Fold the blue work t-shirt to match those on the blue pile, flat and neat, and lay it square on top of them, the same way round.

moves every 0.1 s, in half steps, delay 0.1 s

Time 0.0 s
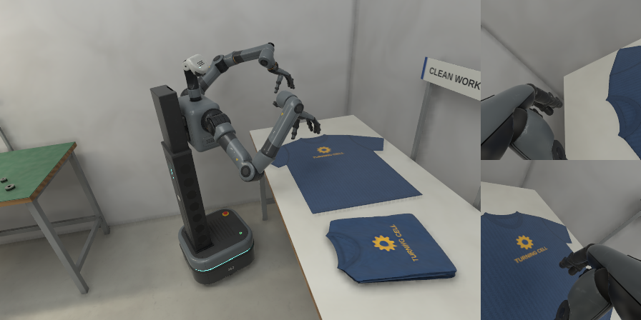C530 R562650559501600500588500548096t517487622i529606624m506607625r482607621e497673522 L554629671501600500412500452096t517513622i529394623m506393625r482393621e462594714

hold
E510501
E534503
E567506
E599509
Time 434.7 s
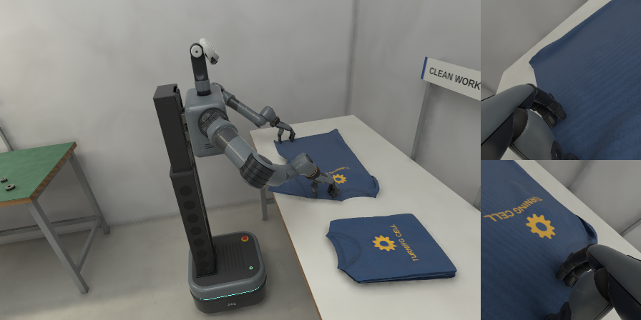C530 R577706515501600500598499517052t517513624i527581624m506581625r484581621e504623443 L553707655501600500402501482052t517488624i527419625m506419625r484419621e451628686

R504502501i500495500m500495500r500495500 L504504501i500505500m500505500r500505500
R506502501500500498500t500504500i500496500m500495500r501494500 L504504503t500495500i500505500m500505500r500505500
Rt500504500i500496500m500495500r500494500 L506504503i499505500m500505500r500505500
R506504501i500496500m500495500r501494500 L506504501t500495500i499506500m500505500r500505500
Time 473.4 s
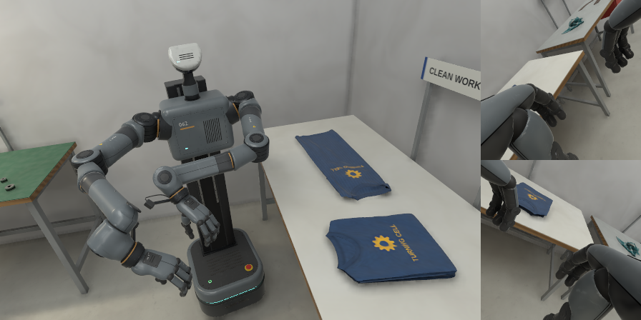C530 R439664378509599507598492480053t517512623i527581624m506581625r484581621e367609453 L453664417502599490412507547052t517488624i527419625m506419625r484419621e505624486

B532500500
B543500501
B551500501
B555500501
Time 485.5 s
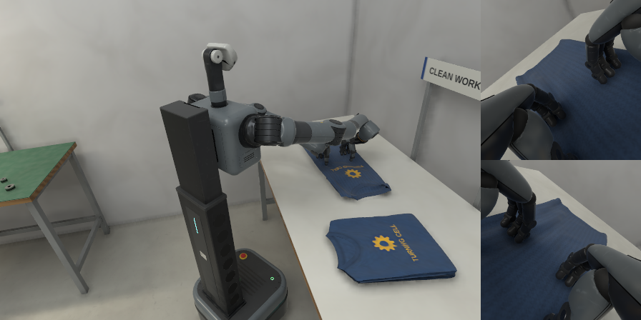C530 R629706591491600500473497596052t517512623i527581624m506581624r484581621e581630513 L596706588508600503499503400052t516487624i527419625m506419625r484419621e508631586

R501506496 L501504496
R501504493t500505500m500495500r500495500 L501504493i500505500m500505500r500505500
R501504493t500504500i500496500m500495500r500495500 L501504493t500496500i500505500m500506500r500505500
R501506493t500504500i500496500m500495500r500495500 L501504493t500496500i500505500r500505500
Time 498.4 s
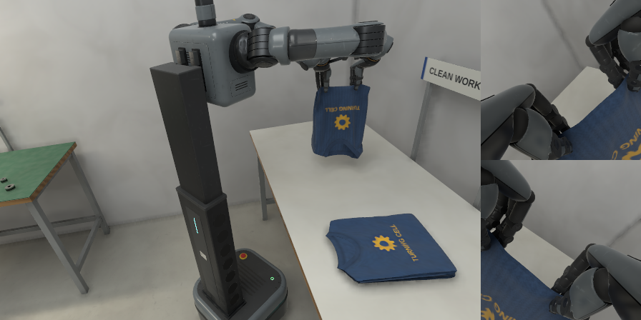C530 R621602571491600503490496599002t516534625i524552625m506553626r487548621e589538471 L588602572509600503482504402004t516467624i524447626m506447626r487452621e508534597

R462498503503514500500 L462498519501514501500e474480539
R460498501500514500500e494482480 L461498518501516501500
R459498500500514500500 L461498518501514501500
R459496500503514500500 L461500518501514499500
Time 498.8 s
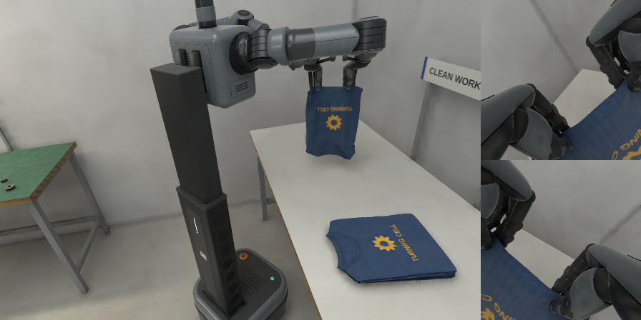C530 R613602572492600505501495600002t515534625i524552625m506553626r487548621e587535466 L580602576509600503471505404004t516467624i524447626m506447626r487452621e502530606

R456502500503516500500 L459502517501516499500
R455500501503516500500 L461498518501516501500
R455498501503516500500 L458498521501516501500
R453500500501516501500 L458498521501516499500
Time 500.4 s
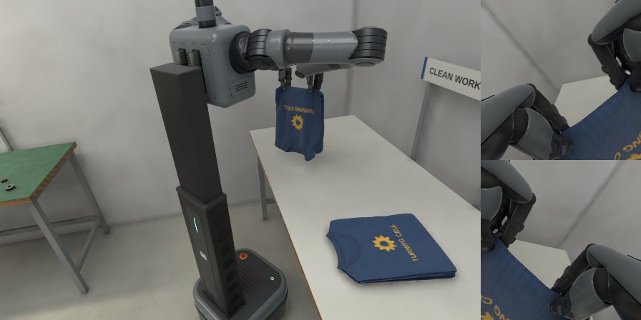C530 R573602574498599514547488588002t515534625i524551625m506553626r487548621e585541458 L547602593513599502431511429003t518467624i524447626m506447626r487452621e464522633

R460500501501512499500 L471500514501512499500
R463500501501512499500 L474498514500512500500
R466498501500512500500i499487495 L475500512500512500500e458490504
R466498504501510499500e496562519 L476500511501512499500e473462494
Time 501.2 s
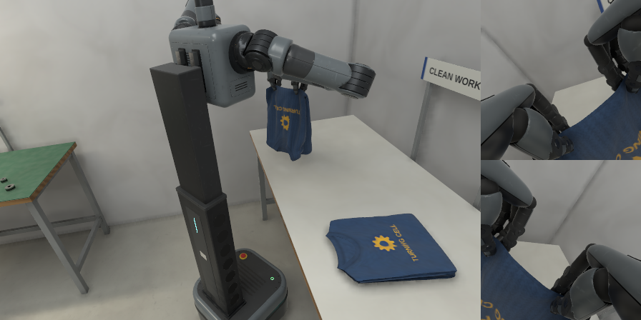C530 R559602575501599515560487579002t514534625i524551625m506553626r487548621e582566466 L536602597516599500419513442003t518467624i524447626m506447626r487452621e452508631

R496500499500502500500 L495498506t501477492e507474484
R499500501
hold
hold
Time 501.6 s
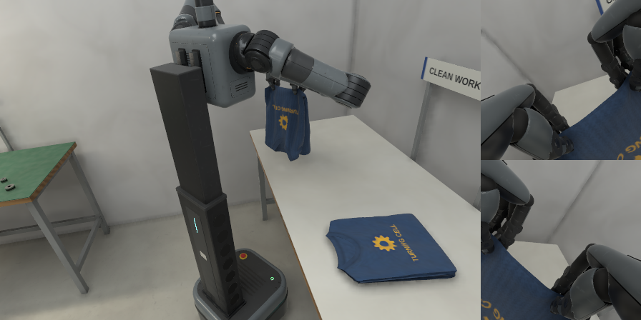C530 R558602575502599515562487578002t514534625i524551625m506553626r487548621e579573466 L535602598515599501419513443003t518466624i524447626m506447626r487452621e455498626

hold
L501498499
hold
hold
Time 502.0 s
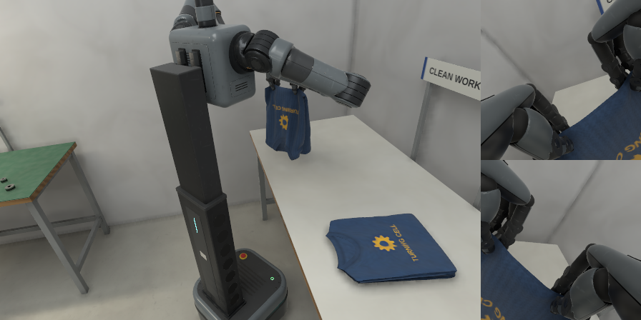C530 R558602575502599515562487578002t514534625i524551625m506553626r487548621e580573466 L535602599515599501419513443003t518466624i524447626m506447626r487452621e455498626

hold
hold
hold
L500498500
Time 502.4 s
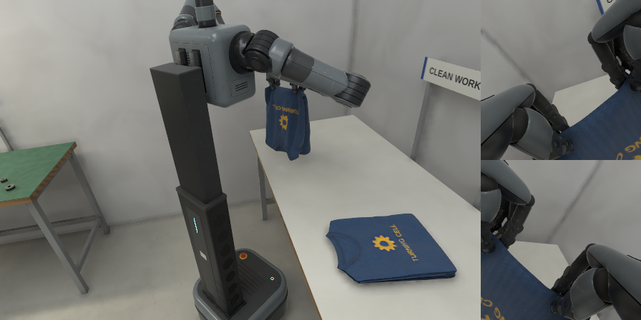C530 R558602575502599515562487578002t514534625i524551625m506553626r487548621e580573466 L535602599515599501419513443003t518466624i524447626m506447626r487452621e455498626

R500498497
hold
hold
hold
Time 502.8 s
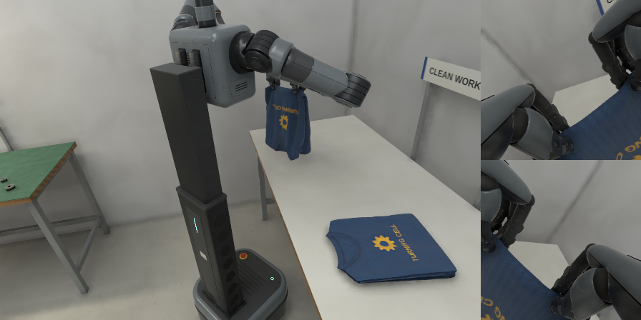C530 R558602575502599515562487578002t514534625i524551625m506553626r487548621e580572466 L535602599515599501419513443003t518466624i524447626m506447626r487452621e454498626

hold
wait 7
B498500502
B490500509
B479500520
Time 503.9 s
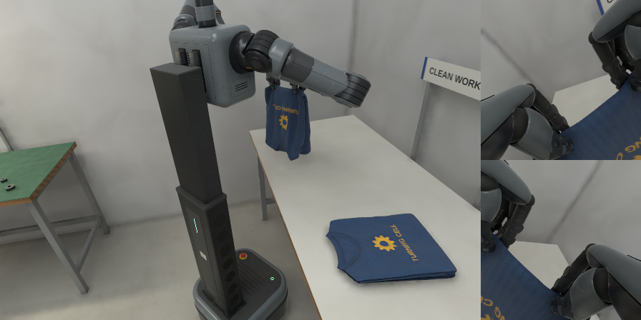C530 R558602575502599515562487578002t514534625i524551625m506553626r487548621e579572466 L535602599515599501419513443003t518466624i524447626m506447626r487452621e454498626

R491496495e482534499 B468499531
Re482532499 L484494493 B458498540
B449498547
R490496495 B442497551
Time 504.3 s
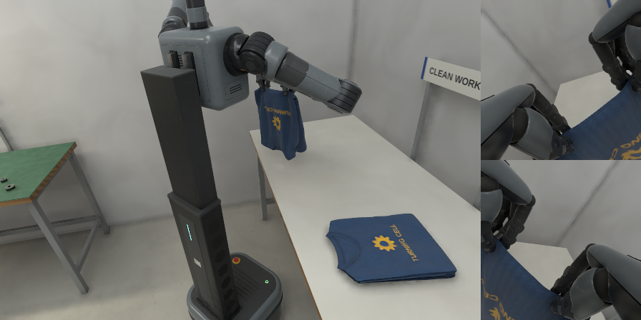C530 R543603574500599515555488583002t514534625i524551625m506553626r487548621e571577467 L519603596515599502424512436003t518466624i524447626m506447626r487452621e435498615

B438497555
B436497557
B436497556
B439497556
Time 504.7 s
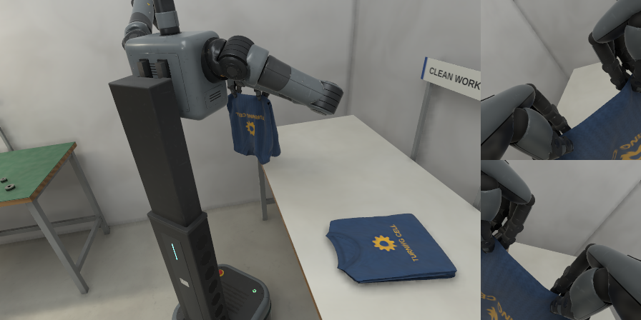C530 R512602566498599515540487591002t515534625i524551625m506553626r487548621e559577466 L484602583515599504436513424003t517466624i524447626m506447626r487452621e399498589

B443497552
B449497546
B457498537
B467499527
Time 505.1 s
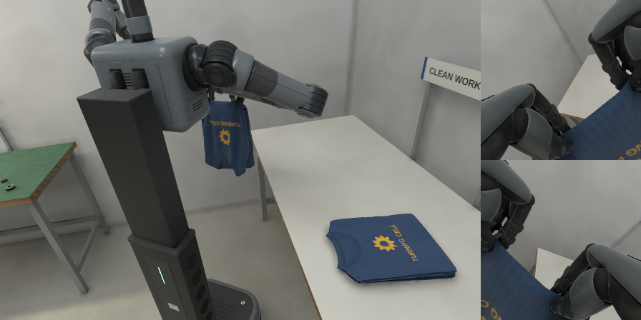C530 R485602553496599515525487596002t515534625i524551625m506553626r487548621e547577463 L454602566514599507449513415003t517466624i524447626m506447626r487452621e370498559

R508502505 B477499518
L509502507 B489499509
R506502506e515472505 B497499499
B499499490
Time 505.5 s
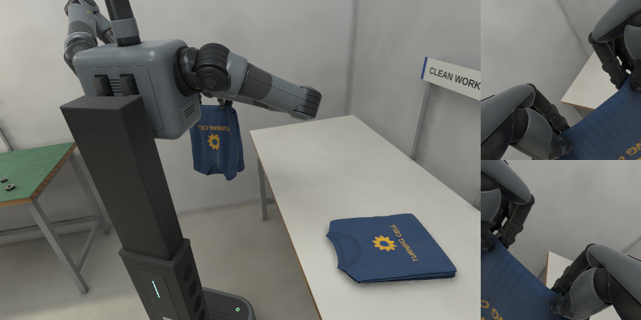C530 R475602546495599515519486597002t515534625i524551625m506553626r487548621e543577461 L444602557513599508455513412003t516466624i524447626m506447626r487452621e360498545

B497500482
B495500474
R500496489e482536487 L500496489 B493500466
Re481538486 B491500458
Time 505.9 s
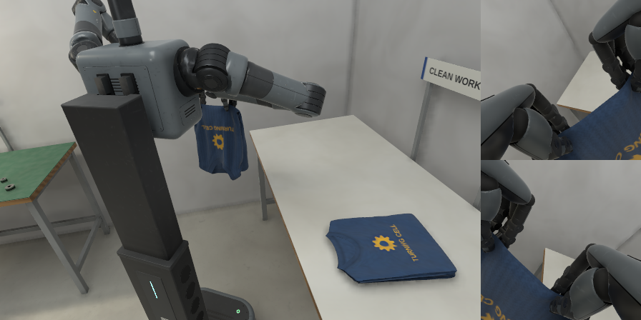C530 R480602545495599514524487596002t515534625i524551625m506553626r487548621e545573454 L450602557513599507450513414003t517466624i524447626m506447626r487452621e365498547

B489500449
R503500501 L503500501 B488500443
L502502504 B487500437
B486500431
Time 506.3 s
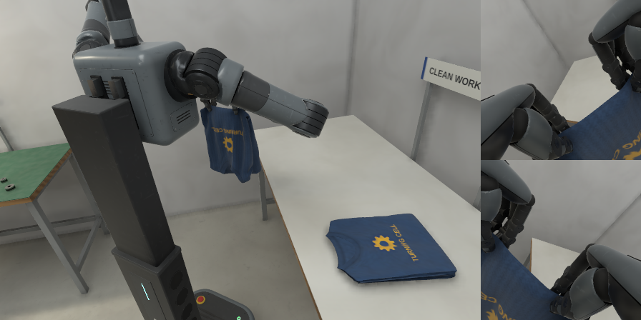C530 R492602530497599515537487592002t515534625i524551625m506553626r487548621e540578431 L463602546514599505439513422003t517466624i524447626m506447626r487452621e378498550

B485501425
Re496508498 B484501421
B483501419
R500498497 B482501417
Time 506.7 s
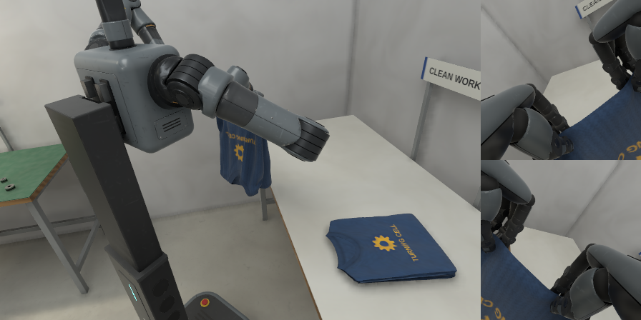C530 R506602507501599515556487582002t514534625i524551625m506553626r487548621e531579400 L481602530515599502423513437003t518466624i524447626m506447626r487452621e399498551

B482501415
B482501414
L500500500 B483501415
B483501416
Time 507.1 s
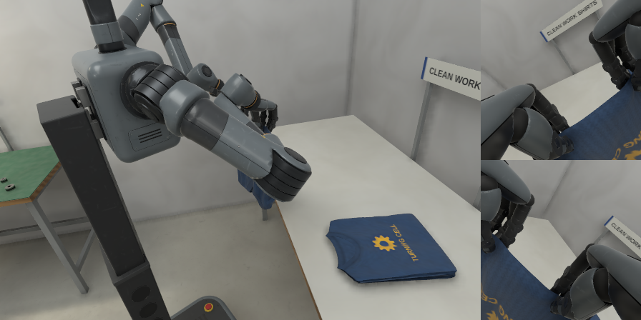C530 R515602478504599515574487566002t514534625i524551625m506553626r487548621e513579368 L496602506515599498410513458003t518466624i524447626m506447626r487452621e422498547

B483501418
B483501422
L496498500 B485501426
B486501431
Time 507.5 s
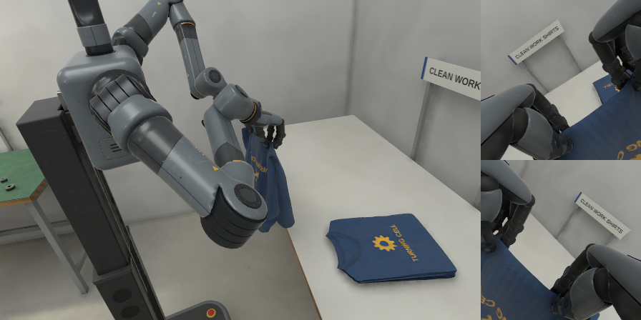C530 R516602448508599513588487546002t514534625i524551625m506553626r487548621e488579342 L505602480514599495403513480003t519466624i524447626m506447626r487452621e443498537

B487501438
B488501444
R500500502 B489501451
B491501459
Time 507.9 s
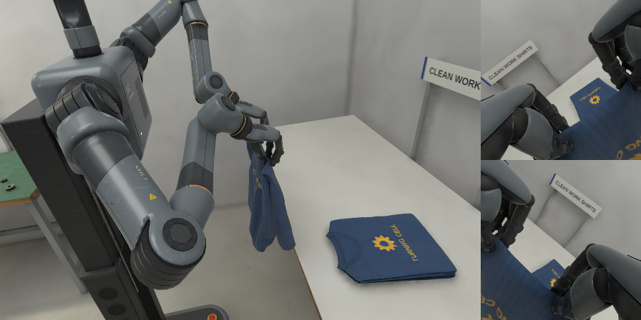C530 R512602425510599512595487529002t513534625i524551625m506553626r487548621e465579326 L508602458513599492401513499003t519466624i524447626m506447626r487452621e457498526

Re504494498 L500500504 B493500468
R500498504 B495500476
B496500485
Re521458487 L502500504 B498500493
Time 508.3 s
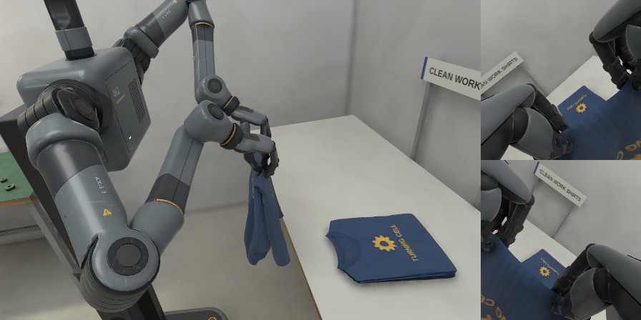C530 R508602413511599511597487519002t513534625i524551625m506553626r487549621e451578319 L507602446512599491401513509003t519466624i524447626m506447626r487452621e464498520

hold
hold
hold
hold
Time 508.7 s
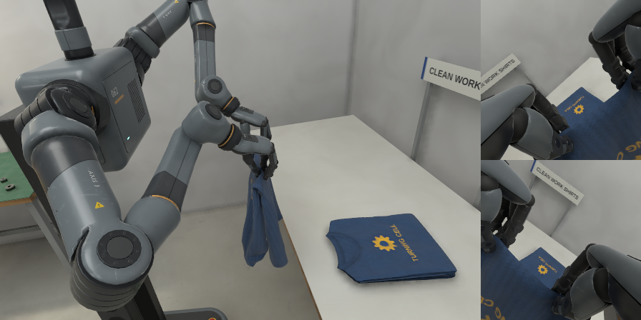C530 R508602412512599510598487517002t513534625i524551625m506553626r487549621e452573316 L507602445512599491401513511003t519466624i524447626m506447626r487452621e465498519

hold
hold
hold
hold
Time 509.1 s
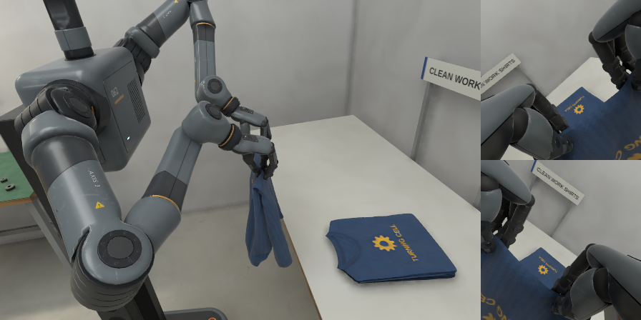C530 R508602412512599510598487517002t513534625i524551625m506553626r487549621e452573317 L507602445512599491401513511003t519466624i524447626m506447626r487452621e465498519

R500500500
hold
Re484534511
hold
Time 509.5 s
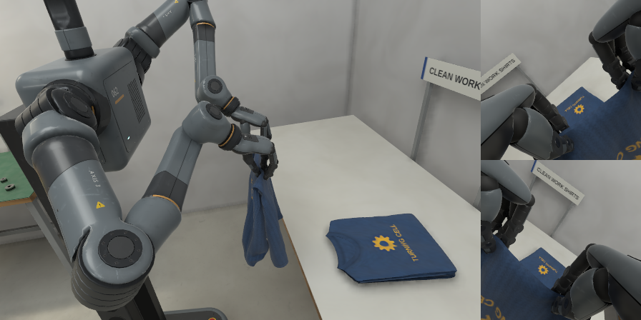C530 R508602412512599510598487517002t513534625i524551625m506553626r487549621e452573317 L507602445512599490401513511003t519466624i524447626m506447626r487452621e465498519

hold
hold
L500500498
hold
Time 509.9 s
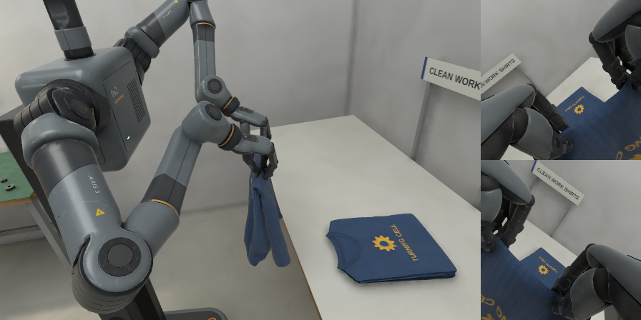C530 R508602412511599510598487517002t513534625i524551625m506553626r487549621e450577318 L507602445512599490401513511003t519466624i524447626m506447626r487452621e465498519

hold
hold
hold
hold
hold
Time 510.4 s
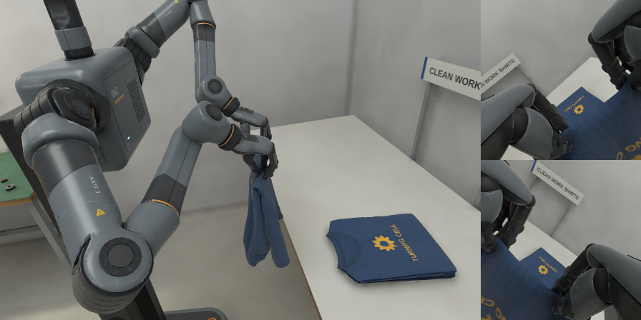C530 R508602412511599510598487517002t513534625i524551625m506553626r487549621e450577318 L507602445512599491401513511003t519466624i524447626m506448626r487452621e465498519

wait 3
L500500502
R500504500e500506500 L500504502e498506502
R500512500e500514500 L500512500e498514500
R500520500e500522500 L500520500e498522500
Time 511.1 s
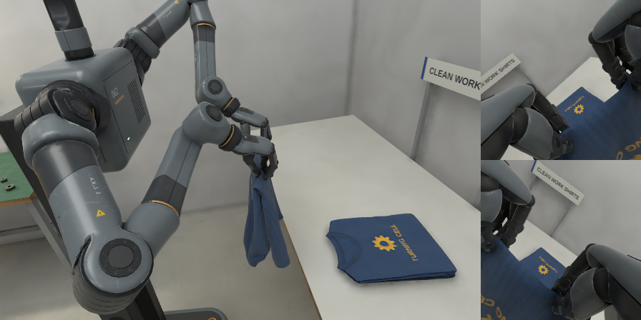C530 R508603412512599510598487517002t513534625i524551625m506553626r487549621e450578318 L507603445512599491401513511003t519466624i524447626m506448626r487452621e465499519

R500528498e500530500 L500528500e498528500
R500536498e500538500 L500536500e498536500
R498542500e500542500 L498542500e500542500
R498548500e498544500 L498548500e504548500
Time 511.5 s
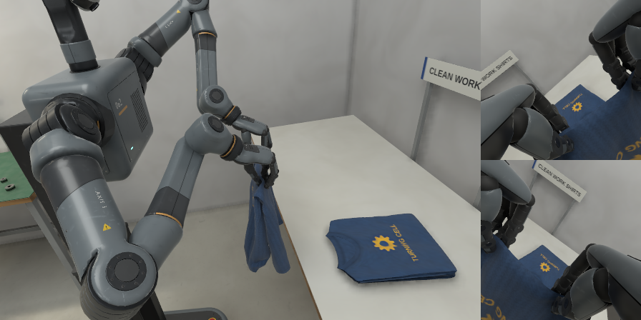C530 R508610412511599510598487517002t513534625i524551625m506553626r487549621e450584318 L507610445512599491401513511003t519466624i524447626m506447626r487452621e465505519

R500552500e496546500 L500552500e506550500
R500548500e498544500 L500548500e504548500
R500542500e500542500 L500542500e500542500
R500542500e500542500 L498544500e500542500
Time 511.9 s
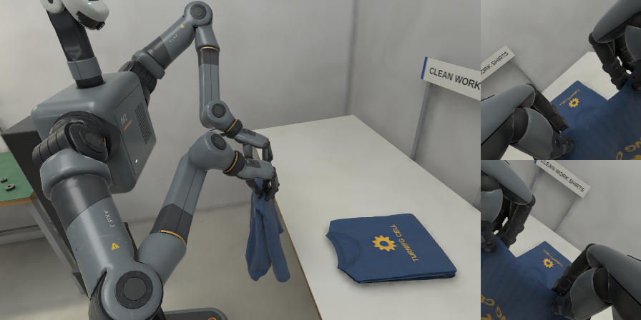C530 R508621412511599510598487517002t513534625i524551625m506553626r487549621e449594318 L507621445512599491401513511003t519466624i524447626m506448626r487452621e466516519

R498542500e500542500 L498544500e500544500
R498542500e500542500 L500542502e500542502
R500538500e500540500 L500538502e498540502
R500536500e500540500 L500536500e498538500
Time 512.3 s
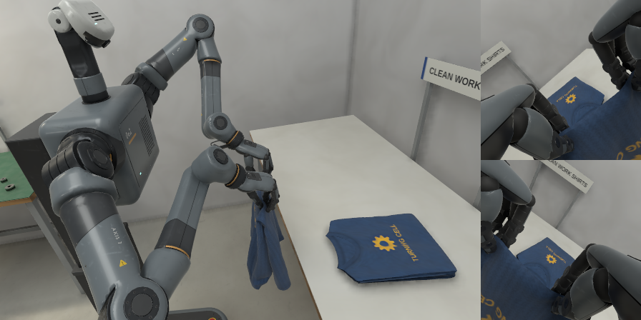C530 R508631412511599510598487517002t513534625i524551625m506553626r487549621e449604318 L507631445512599491401513511003t519466624i524447626m506448626r487452621e466526519

R500540500e500540500 L500540500e500540500
R498540498e500540500 L498540500e500540500
R500538498e500540500 L498538500e498538500
R500540500e500540500 L500540500e500540500
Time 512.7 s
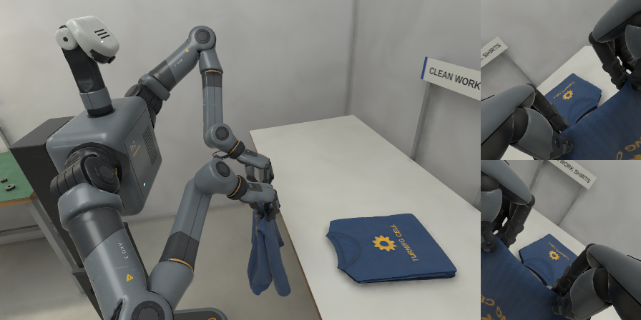C530 R508640412511599510598487517002t513534625i524551625m506553626r487549621e449613318 L507640445512599491401513511003t519466624i524447626m506448626r487452621e466534519

R500540500e500540500 L500540500e500540500
R500538500e502540500 L500538500e498540502
R498538500e502540500 L500538500e498540502
R498540500e500542500 L498542500e500542500
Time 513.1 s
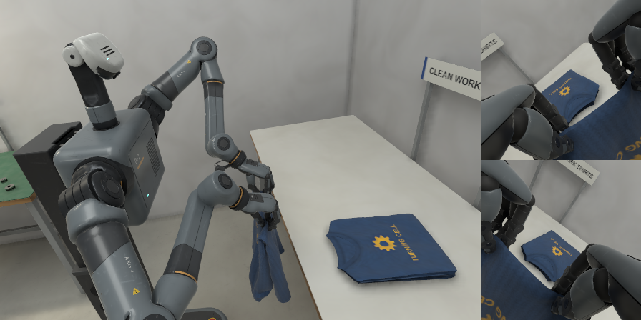C530 R508648412511599510598487517002t513534625i524551625m506553626r487549621e449622318 L507649445512599491401513511003t519466624i524447626m506448626r487452621e466543519

R500542500e500542500 L498542500e500542500
R500542500e500542500 L500542500e500542500
R500540500e500540500 L500540500e498540500
R500542500e500542500 L500542502e500542500
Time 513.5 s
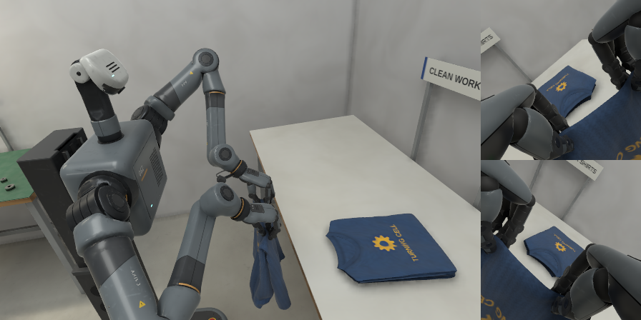C530 R508658412511599510598487517002t513534625i524551625m506553626r487549621e449631318 L507658445512599491401513511003t519466624i524447626m506448626r487452621e466553518

R500538500e500540500 L500540502e498540502
R498538500e500540500 L500538500e498540502
R498538500e500540500 L498538500e500540500
R500540498e500540500 L498540500e500540500
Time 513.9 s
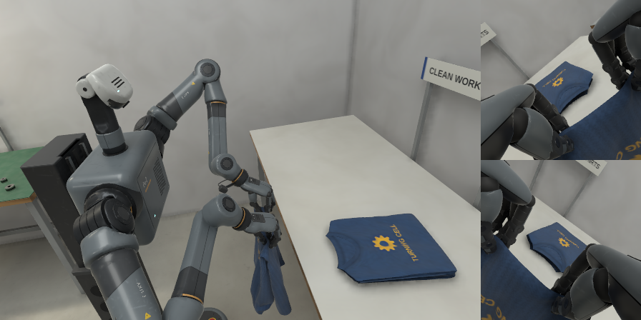C530 R508667412511599510598487517002t513534625i524551625m506553626r487549621e449640318 L507667445512599490401513511003t519466624i524447626m506448626r487452621e466562519

R500540500e500540500 L500540500e500540500
R500538500e500538500 L500538500e498538500
R500530500e502536500 L500532500e494534502
R500522500e504532500 L500524500e492526502
